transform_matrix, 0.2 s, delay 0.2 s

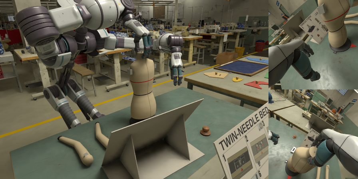R 659 -58 410, 1 2 -100, 93 -38 0, 45, tips 22 22 154, 30 87 155, 5 86 154. L 747 187 206, 0 0 -100, -58 81 0, 84, tips 21 -5 153, 30 -110 155, 6 -110 154. Base. Camera 1141 -865 593, -52 77 -38, 84 54 -3
right matrix: 0.379 0.925 0.008 0.659 0.925 -0.379 0.022 -0.058 0.023 -0.001 -1.000 0.410; gripper: 0.045; thumb: 0.022 0.022 0.154; index: 0.030 0.087 0.155; middle: 0.005 0.086 0.154
left matrix: -0.813 -0.582 0.003 0.747 -0.582 0.813 0.005 0.187 -0.005 0.002 -1.000 0.206; gripper: 0.084; thumb: 0.021 -0.005 0.153; index: 0.030 -0.110 0.155; middle: 0.006 -0.110 0.154
base: 0.000 0.000 0.000

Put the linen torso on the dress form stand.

right matrix: 0.371 0.929 0.008 0.659 0.928 -0.371 0.022 -0.058 0.023 -0.001 -1.000 0.426; gripper: 0.050; thumb: 0.022 0.019 0.153; index: 0.030 0.091 0.155; middle: 0.005 0.090 0.155
left matrix: -0.813 -0.582 0.002 0.748 -0.582 0.813 0.005 0.187 -0.005 0.003 -1.000 0.206; thumb: 0.021 -0.006 0.153; index: 0.030 -0.110 0.154; middle: 0.006 -0.111 0.154
